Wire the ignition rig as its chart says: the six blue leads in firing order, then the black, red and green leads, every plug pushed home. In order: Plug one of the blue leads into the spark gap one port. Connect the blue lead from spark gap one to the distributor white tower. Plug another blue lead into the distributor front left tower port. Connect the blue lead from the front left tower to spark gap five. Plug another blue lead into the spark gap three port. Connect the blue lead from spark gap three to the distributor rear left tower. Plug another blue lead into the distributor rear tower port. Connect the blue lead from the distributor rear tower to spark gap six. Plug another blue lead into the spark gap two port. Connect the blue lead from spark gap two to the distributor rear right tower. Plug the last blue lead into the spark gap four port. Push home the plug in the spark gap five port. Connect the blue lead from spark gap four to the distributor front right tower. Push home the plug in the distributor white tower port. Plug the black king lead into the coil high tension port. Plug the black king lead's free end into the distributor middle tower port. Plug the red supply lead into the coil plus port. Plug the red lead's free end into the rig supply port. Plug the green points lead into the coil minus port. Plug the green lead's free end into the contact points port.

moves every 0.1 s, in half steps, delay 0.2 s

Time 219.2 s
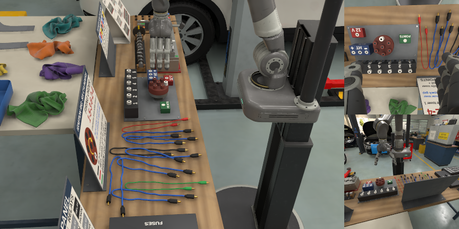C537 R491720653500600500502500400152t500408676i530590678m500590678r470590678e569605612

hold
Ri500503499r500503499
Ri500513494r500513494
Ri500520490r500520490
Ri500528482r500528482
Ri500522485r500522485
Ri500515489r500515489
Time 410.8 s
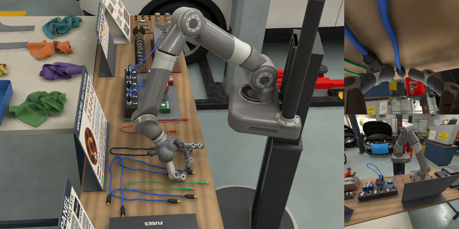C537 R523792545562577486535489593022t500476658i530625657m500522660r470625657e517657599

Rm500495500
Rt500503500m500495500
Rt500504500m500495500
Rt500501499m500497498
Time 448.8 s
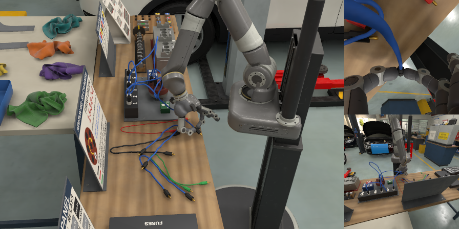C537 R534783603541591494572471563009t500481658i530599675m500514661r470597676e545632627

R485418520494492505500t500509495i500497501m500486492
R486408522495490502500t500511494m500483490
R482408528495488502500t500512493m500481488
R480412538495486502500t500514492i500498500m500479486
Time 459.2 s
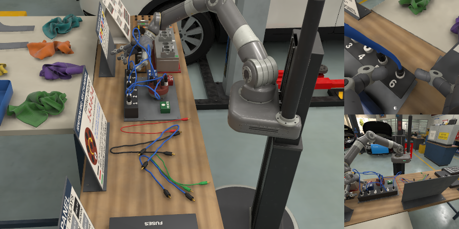C537 R451768709445567449434502575050t500462659i530622660m500535662r470624657e557673692

R518456516i500503497
R525448522
R533442529
R540436535
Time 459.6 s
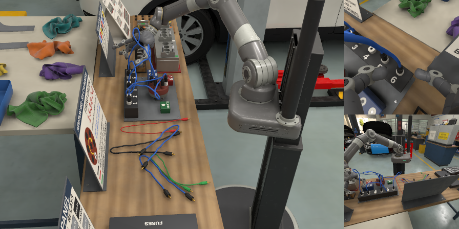C537 R454760712445567450434502575050t500462659i530625657m500535662r470624657e559670691

R544432539
R547434540
R538444536
R527460525
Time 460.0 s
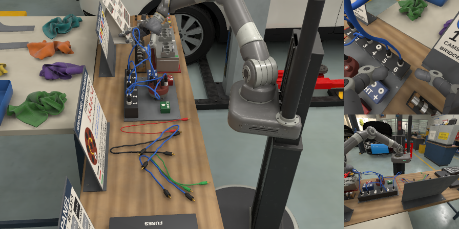C537 R463746720445567450434502575050t500462659i530625657m500535662r470624657e564664689

R515478513
R504492505
hold
hold
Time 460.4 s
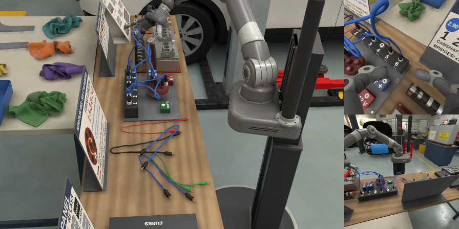C537 R468739725445567450434502575050t500462659i530625657m500535662r470624657e568661689

hold
R507484497504504498500t500508499m500492499
R515466493508506494500t500502499i500499501m500497499
R528436490513510485500t500506498i500495504m500489496r500497502
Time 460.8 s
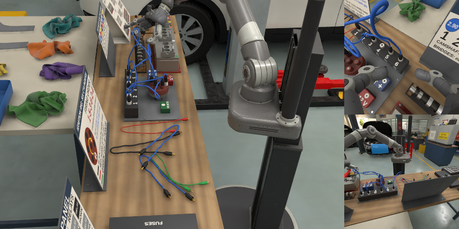C537 R468739725445567450434502575050t500462659i530625657m500535662r470624657e567662689

R537416485517516479500t500504499i500500501m500497499r500500499
R540404482520518476500t500507500i500501499m500495500
R541406475519520474500t500505499i500502499m500496499r500504497
R540426462515522476500t500509496i500495504m500487494r500501499
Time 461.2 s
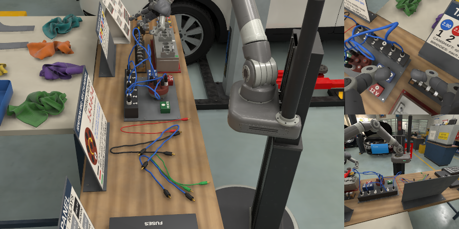C537 R474724723449578463442501581035t500468658i530622659m500527659r470620662e571647678

R535450447514526476500t500499500i500501500m500499500r500505496
R531470431512528477500t500504499i500497503m500493498r500501499
R528482420510528478500t500499502i500504497m500505504r500503497
R529488417508530479500r500502498
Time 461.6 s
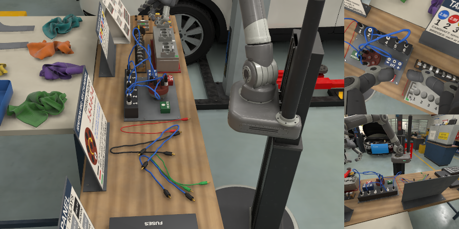C537 R483710714458589482459499591023t500474656i530622659m500520657r470622659e574630656

R527490418506530480500t500499501
R526490416505530478500
R526490416505530476500
R526490416503530477500
